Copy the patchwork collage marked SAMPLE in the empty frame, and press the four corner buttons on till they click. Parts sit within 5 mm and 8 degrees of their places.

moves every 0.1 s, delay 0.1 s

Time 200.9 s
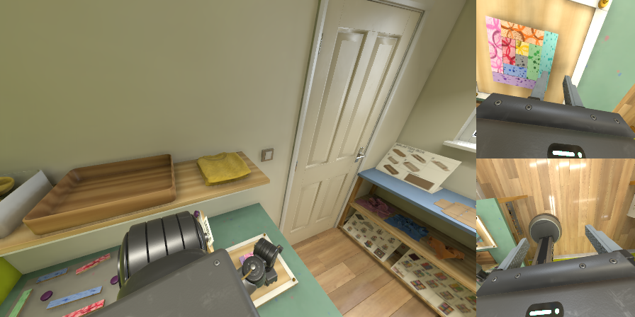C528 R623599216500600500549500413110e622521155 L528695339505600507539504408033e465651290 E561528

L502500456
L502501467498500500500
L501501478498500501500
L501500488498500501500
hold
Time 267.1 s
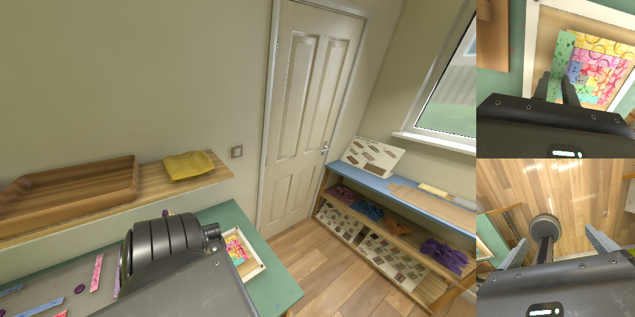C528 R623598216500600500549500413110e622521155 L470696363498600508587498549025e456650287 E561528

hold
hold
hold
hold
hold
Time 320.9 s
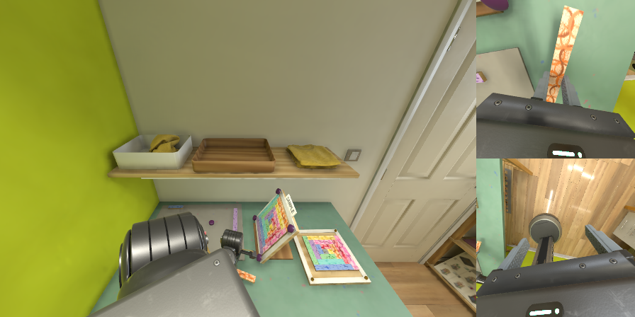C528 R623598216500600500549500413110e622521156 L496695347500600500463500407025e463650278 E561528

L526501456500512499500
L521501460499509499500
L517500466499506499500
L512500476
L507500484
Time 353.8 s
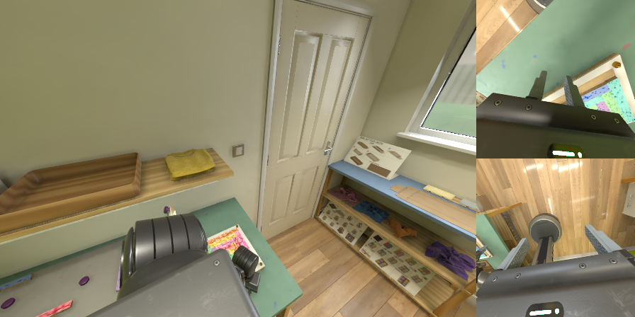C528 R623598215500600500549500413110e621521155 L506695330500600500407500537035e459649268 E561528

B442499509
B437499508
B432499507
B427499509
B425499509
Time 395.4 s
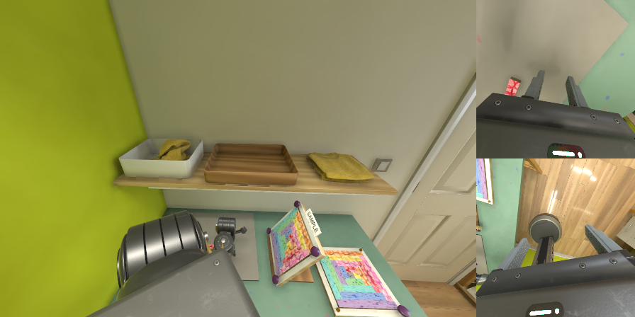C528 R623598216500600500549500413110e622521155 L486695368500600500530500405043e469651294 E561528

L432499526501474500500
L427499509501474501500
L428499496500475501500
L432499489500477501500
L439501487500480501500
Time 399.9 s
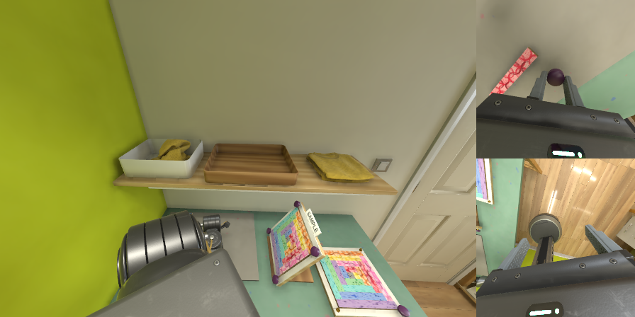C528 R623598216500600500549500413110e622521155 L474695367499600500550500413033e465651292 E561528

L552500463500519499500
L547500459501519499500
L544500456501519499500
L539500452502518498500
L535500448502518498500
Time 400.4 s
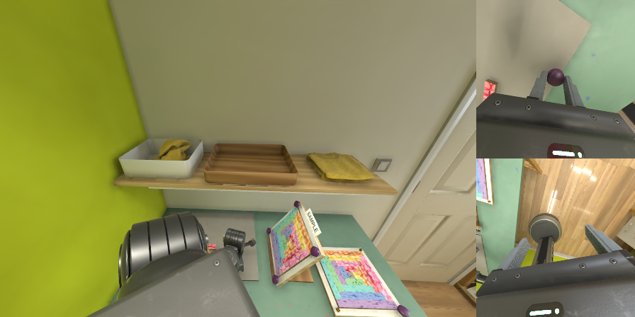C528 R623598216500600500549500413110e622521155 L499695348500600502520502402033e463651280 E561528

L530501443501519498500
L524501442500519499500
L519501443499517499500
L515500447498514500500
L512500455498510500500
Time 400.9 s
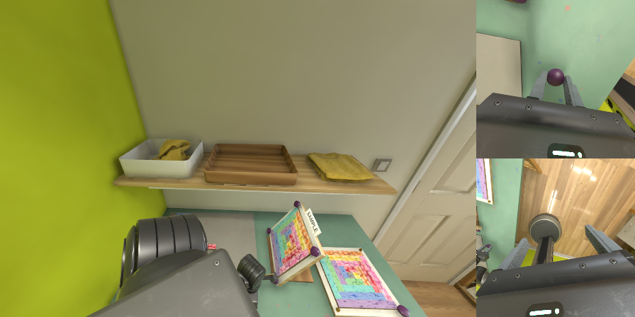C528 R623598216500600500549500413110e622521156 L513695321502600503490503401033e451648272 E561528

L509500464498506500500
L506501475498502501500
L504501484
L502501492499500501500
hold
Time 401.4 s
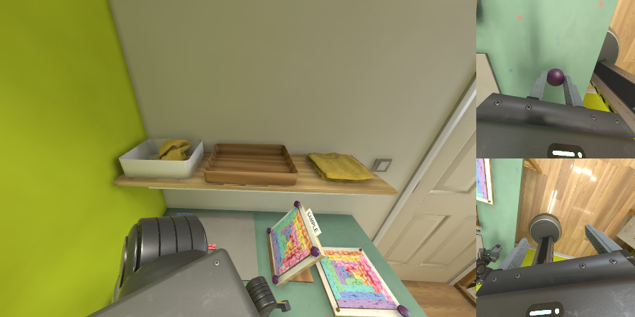C528 R623598216500600500549500413110e622521156 L517695305501600501480501402033e446646273 E561528

hold
hold
B503500496
B512500486
B525499471
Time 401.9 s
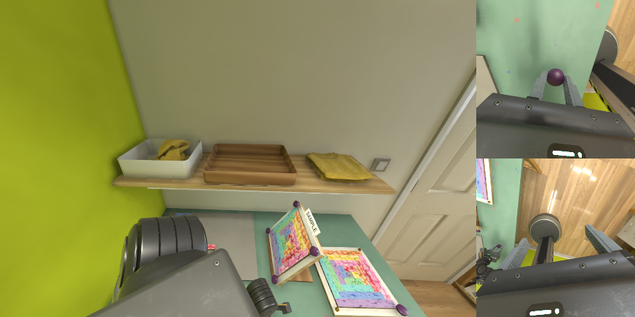C528 R623598216500600500549500413110e623521156 L518695304501600500480500402033e446646272 E561528

R504502499 B537499461
B548499453
L504501501 B556498444
B562498433
R501500499 B562498431
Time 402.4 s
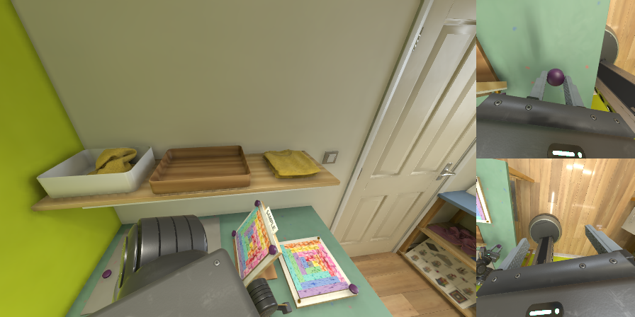C528 R623598215500600500549500413110e621521156 L517695304501600500480500402033e442646269 E561528

L500499498 B561498431
B554498437
B546499445
B534500459
R496498500 L497499500 B522500474
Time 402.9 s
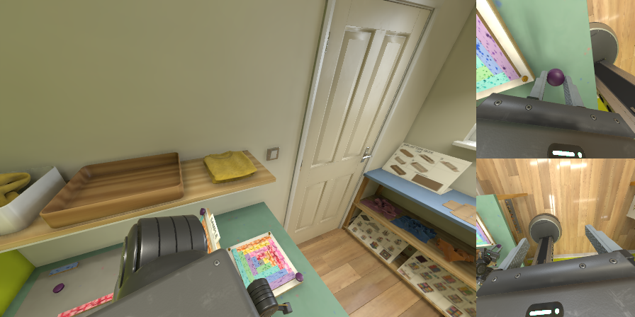C528 R622599215500600500549500413110e620521156 L517695304500600500480500402033e442646271 E561528

L496499500 B510501487
R495498501 L496499500
hold
hold
hold
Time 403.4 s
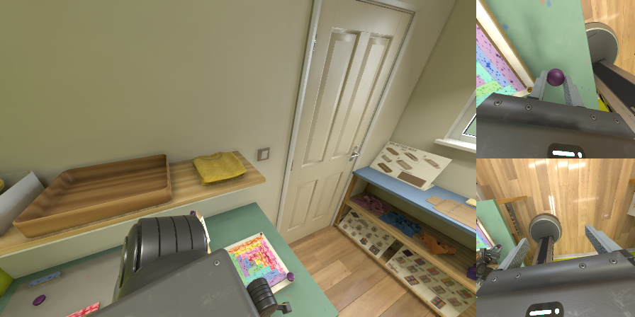C528 R623598216500600500549500413110e623521156 L518695304501600500480500402033e447646273 E561528

hold
hold
hold
hold
hold
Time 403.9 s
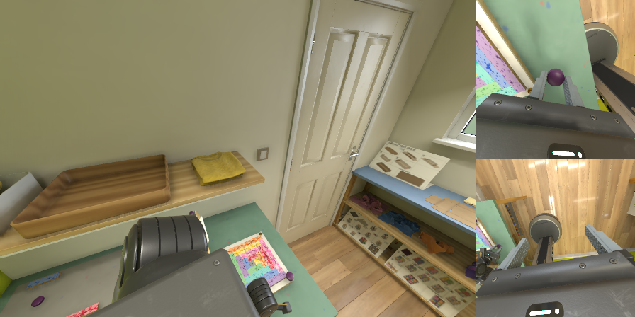C528 R623598216500600500549500413110e622521156 L517695304501600500480500402033e446646273 E561528

L501500501 B500500500
L504500506500500499500
L508500513501499498500
L516499524501497497500
L523499536502496497500
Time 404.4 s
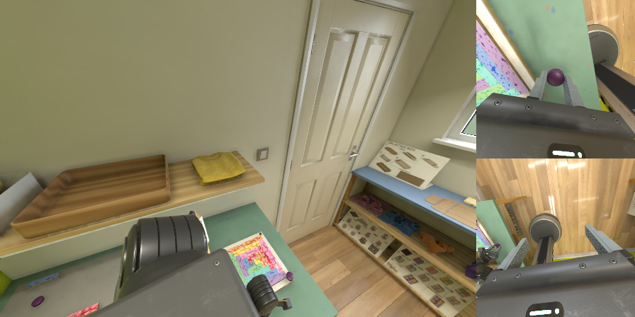C528 R623598216500600500549500413110e622521156 L519695307502600501481501402033e448647272 E561528

L528499545502495497500
L531500550503493498500
L532500550502492498500
L532500550502493499500
L531499549501493500500
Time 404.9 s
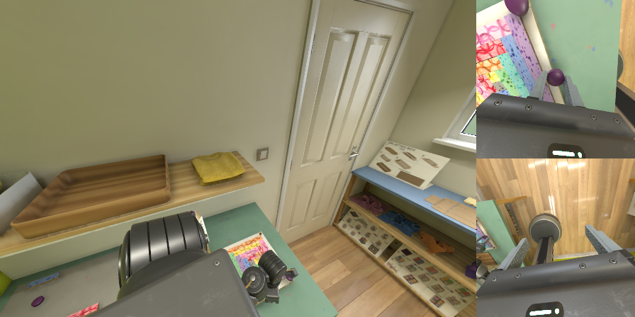C528 R623598216500600500549500413110e622521155 L534695330506600504492504400033e466651281 E561528

L532499550500493501500
L531499549499493501500
L530499549498493502500
L524499551497493503500
L517499553497493504500
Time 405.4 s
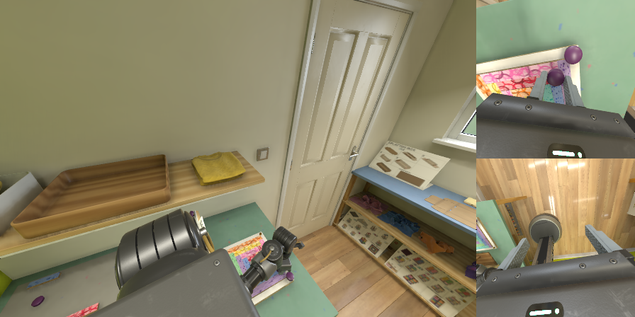C528 R623598216500600500549500413110e622521155 L549695354503600502503502400033e488649300 E561528

L506499555498493502500
L495499556499492501500
L482499555500492500500
L474499551501493500500
L468500547501494500500
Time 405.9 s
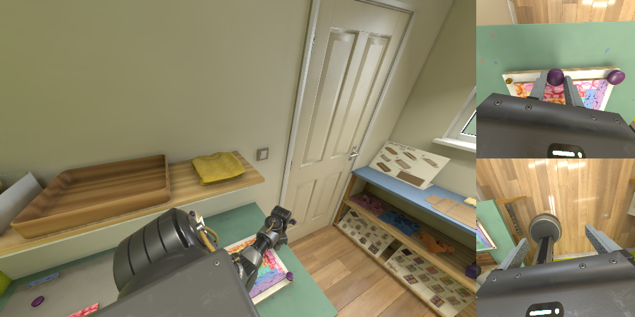C528 R623598216500600500549500413110e622521155 L548695381500600499516499401033e500641319 E561528

L468500543501494500500
L472501537501495500500
L478502529
L485505520
L491506512500500500500
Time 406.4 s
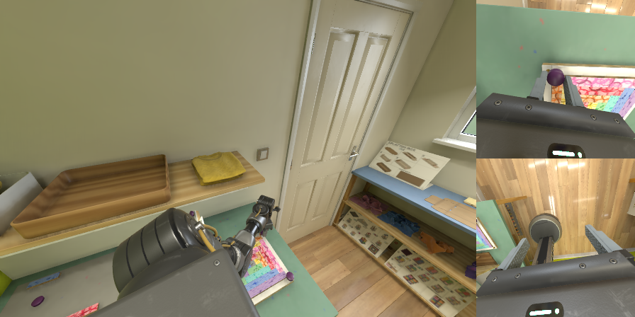C528 R623598216500600500549500413110e622521155 L535696400500600500524500403033e498636331 E561528

L496504505
hold
hold
hold
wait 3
L500502500
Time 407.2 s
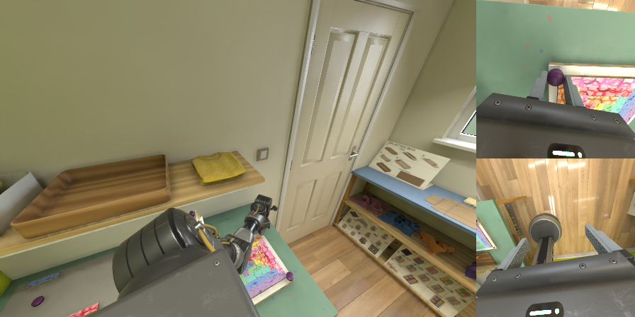C528 R623598216500600500549500413110e622521155 L533697402500600500524500403033e497635334 E561528

L499504501
L499506501
L500506500
L500506499
L500506500
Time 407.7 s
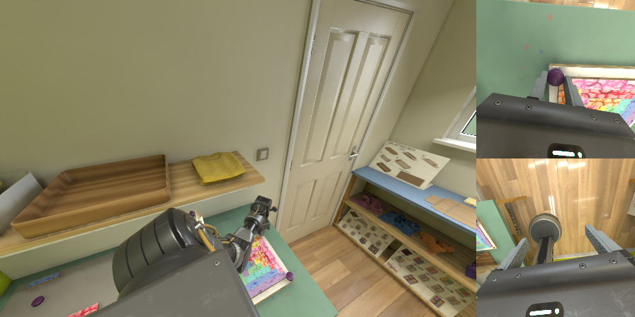C528 R623598216500600500549500413110e622521155 L533700402500600500524500403033e497635334 E561528

L500506500
L500507500
hold
L500507500
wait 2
L500502500
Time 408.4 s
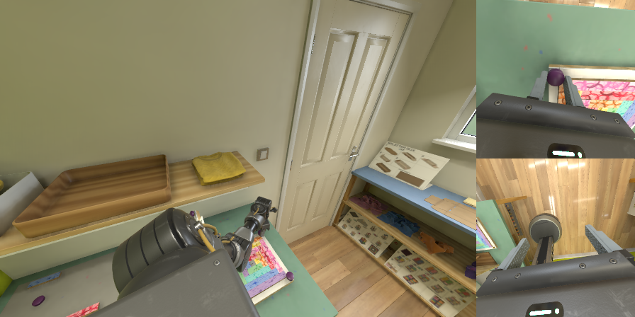C528 R623598216500600500549500413110e622521156 L533701403500600500524500403033e498634336 E561528

L500499500
L500498500
hold
hold
L500498500500500500510
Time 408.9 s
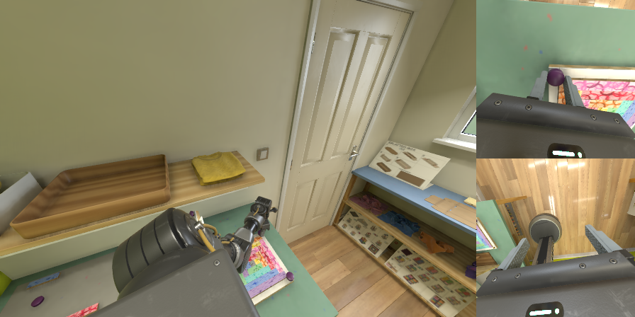C528 R623598216500600500549500413110e622521155 L533701402500600500524500403033e497635334 E561528

hold
hold
hold
hold
hold
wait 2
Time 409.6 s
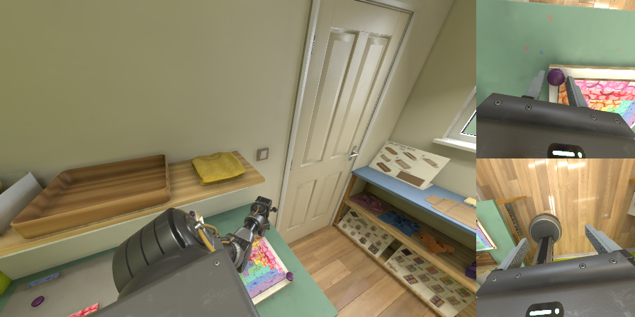C528 R623598216500600500549500413110e622521155 L533700403500600500524500403043e498634335 E561528

L500500499
L501495497
L505489494
L514487484500503500500
L525488472500507500500
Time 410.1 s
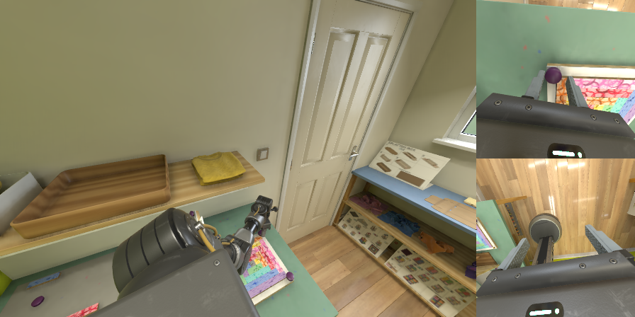C528 R623598216500600500549500413110e622521155 L534697401500600500524500403043e498635333 E561528

L534493460500513500500
L539497454500517500500
L538500450500520500500
L534500447500521500500
L527500444500521500500
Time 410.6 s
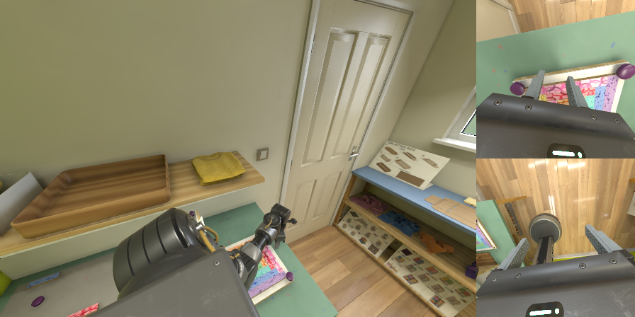C528 R623598216500600500549500413110e622521156 L551695380500600501498501400043e501640322 E561528

L521500441499520500500
L513500440499520500500
L505500439500520500500
L493501440500521499500
L481501442500521499500
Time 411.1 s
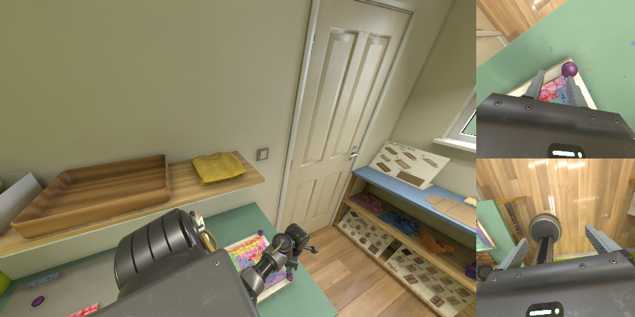C528 R623598216500600500549500413110e622521156 L559695354500600501467501406043e498646306 E561528

L467501448499521500500
L459500454499520501500e460509460
L455500460499519501500
L456501466499517501500
L462501472500512500500
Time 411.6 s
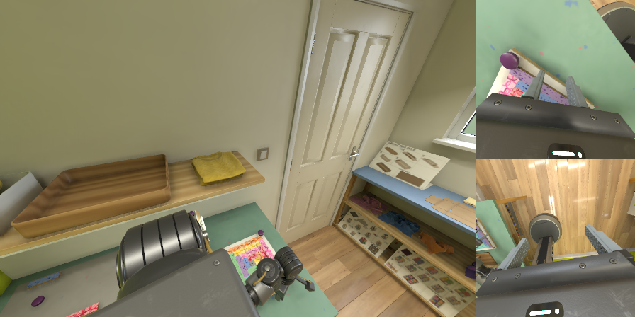C528 R623598216500600500549500413110e622521156 L543694328500600500436501423043e480651285 E561528

L470501479500507500500
L479501485
L486501490
L493500495
hold
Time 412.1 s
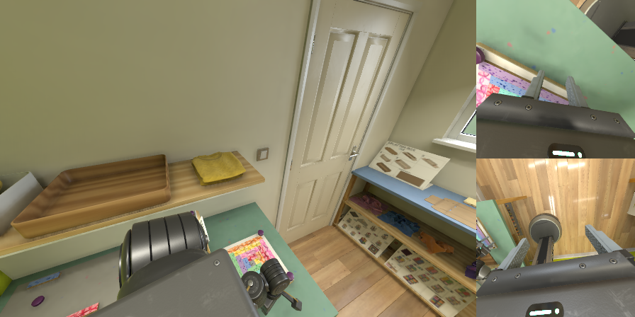C528 R623598216500600500549500413110e622521156 L529695318500600500427500432043e468650274 E561528

hold
hold
B498500500
B491500500
L499500500 B481500500
B470500500
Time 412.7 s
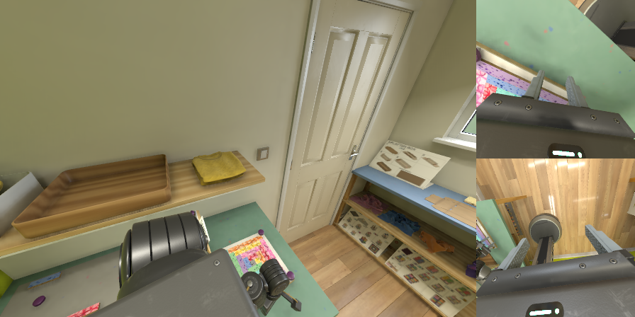C528 R622598216500600500549500413110e621521155 L528695317500600500427500432043e466650272 E561528

B460500501
B451500501
B443500501
B437500501
B432500501
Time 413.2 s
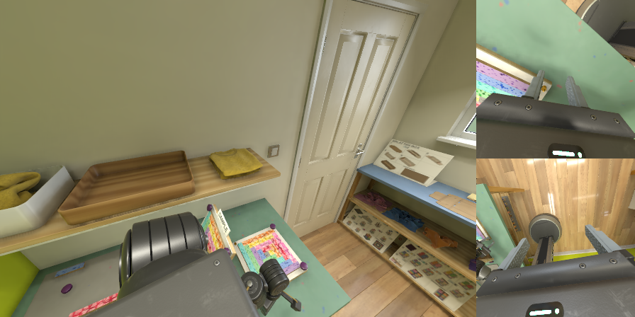C528 R623598216500600500549500413110e624521157 L529695318500600500427500432043e469650274 E561528

B429500501
B427500500
B428500500
B430500500
B433500501
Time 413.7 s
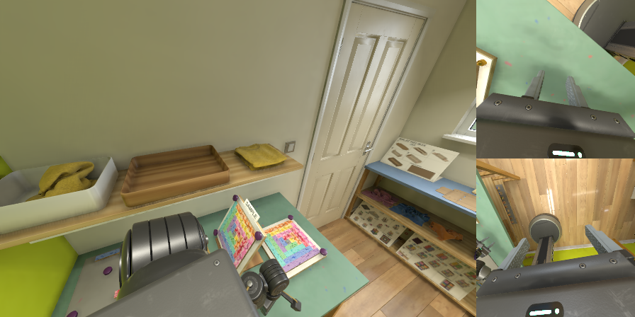C528 R623598216500600500549500413110e625521158 L529695318500600500427500432043e471650275 E561528

B438500501
B444500501
B452500500
B462500500
B471500500
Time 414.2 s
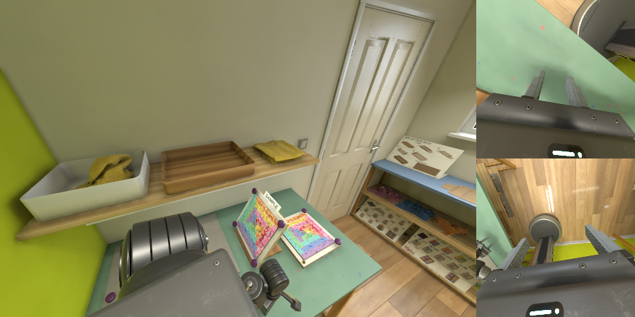C528 R623598216500600500549500413110e625521157 L529694318501600500427501432043e470650274 E561528

B481500500
hold
hold
hold
hold
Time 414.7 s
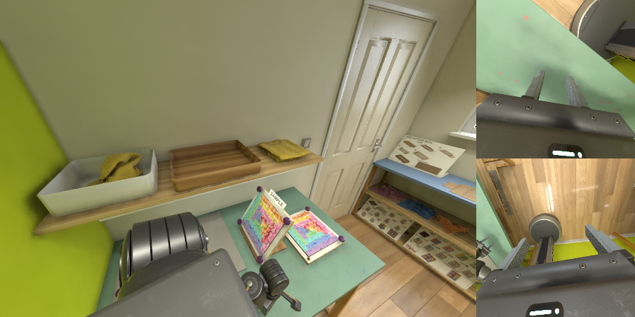C528 R623598216500600500549500413110e622521156 L529695318500600500427500432043e467650273 E561528

hold
hold
hold
hold
hold
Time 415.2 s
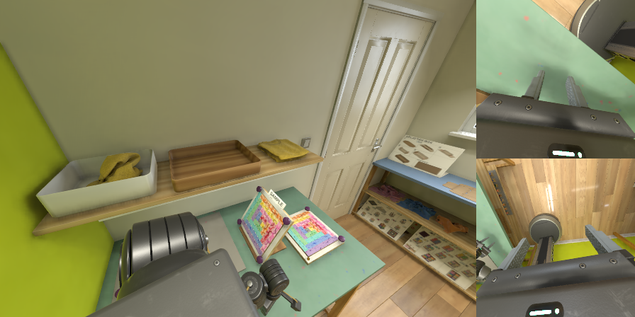C528 R623598216500600500549500413110e622521156 L529695318500600500427500432043e467650273 E561528

L497500504
L491500509
L482500518500499500500
L473500528500497500500
L466500536500495500500
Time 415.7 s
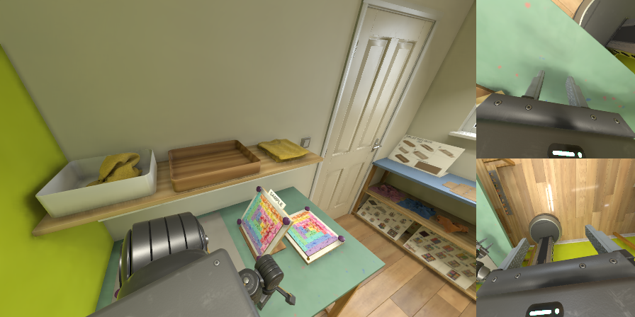C528 R623598216500600500549500413110e622521156 L524695323500600500428500431043e467650272 E561528

L462500541500494500500
L460500542500493500500
L458500542501493501500
L456500539501493501500
L453499537501492501500
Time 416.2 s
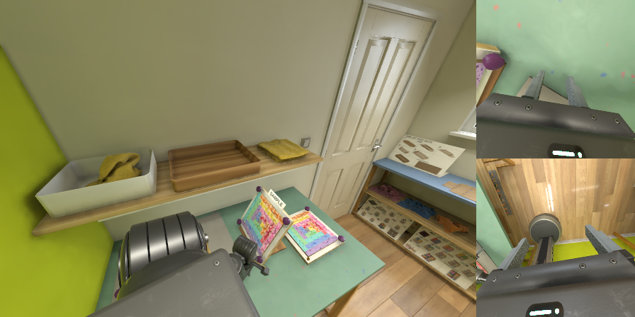C528 R623598216500600500549500413110e622521156 L505695343500600500436500424043e472650273 E561528

L451499533500492500500
L449500530500493501500
L447500526501493501500
L446500522501493501500
L444499519501492500500
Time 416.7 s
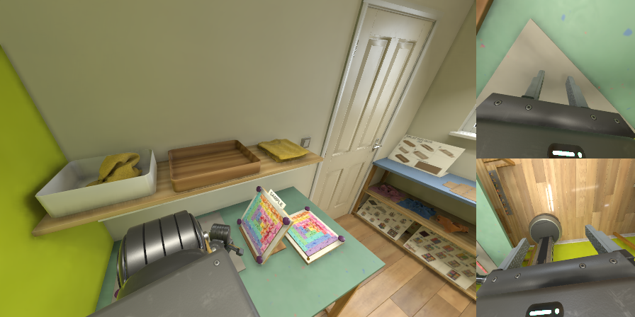C528 R623598216500600500549500413110e622521155 L480695357500600500446500416043e475651280 E561528

L443499516500492500500
L442500514500493501500
L441500512500493501500
L441500511501493501500
L441499509501492501500
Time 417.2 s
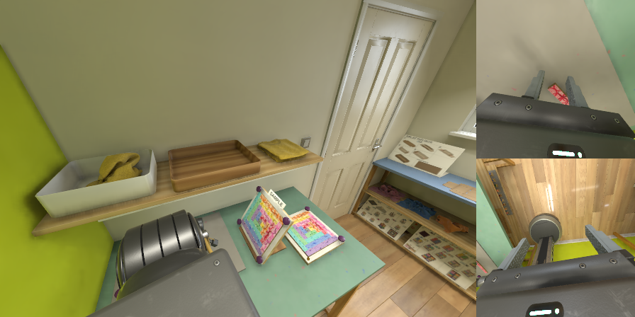C528 R623598216500600500549500413110e622521155 L452695364501600500457500410043e473651290 E561528

L442499509500493501500
L441499509500493501500
L441500508500493501500
L441500507500492501500
L442500507500493500500
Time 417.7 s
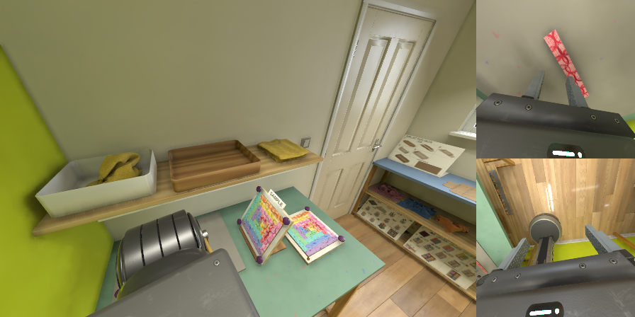C528 R623598216500600500549500413110e622521155 L423695369500600500468500405043e465650302 E561528

L442499507500493500500
L442499507500493501500
L441499506500493501500
L443500506500494501500
L447500505500495501500
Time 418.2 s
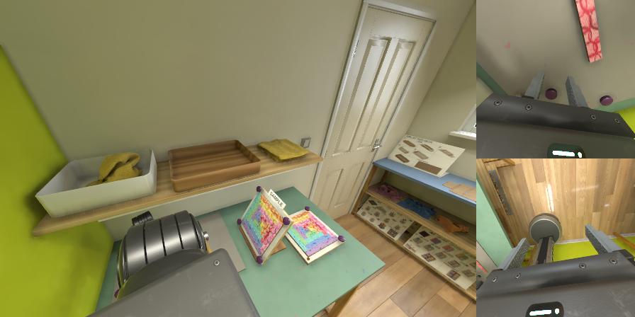C528 R623598216500600500549500413110e622521155 L394695372501600500480500402043e448644314 E561528

L457502504500496501500
L467505503
L479507502
L489507501
L496505500
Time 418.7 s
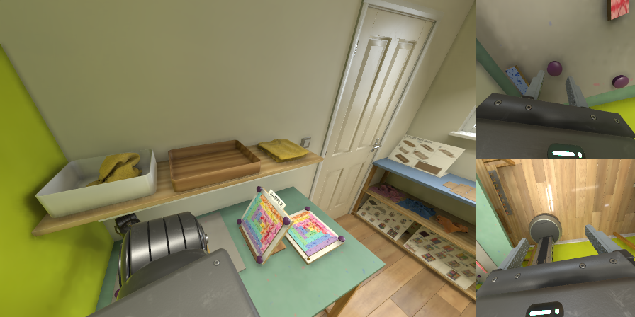C528 R623598216500600500549500413110e622521155 L377697374501600500484500401043e434636322 E561528

hold
hold
hold
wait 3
L504503501
L507506502
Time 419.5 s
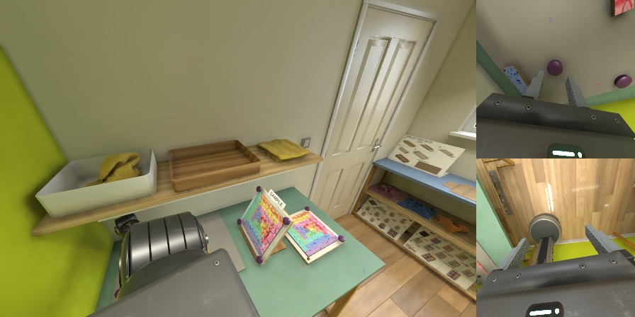C528 R623598216500600500549500413110e622521155 L376698374500600500484500401043e433635322 E561528

L506512501
L503515500
L501514500
L500511500
L500506500
